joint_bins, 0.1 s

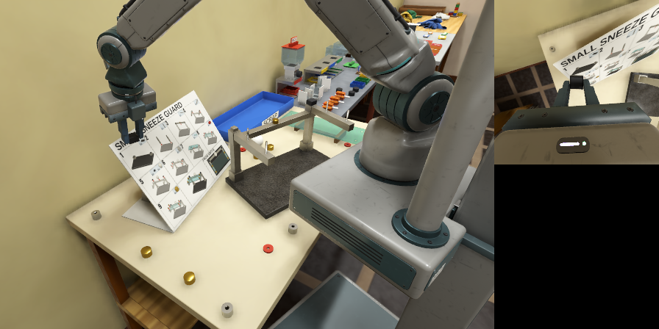R joints -69 41 -31 89 14 42 32, 497 428 282, 28 4 -96, 9 -100 -1, 26. Torso joints 606. Base. Camera -186 611 630, 65 -51 -56, -63 -78 -2

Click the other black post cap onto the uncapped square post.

130 119 127 143 127 120 125 1 128 128 128 128
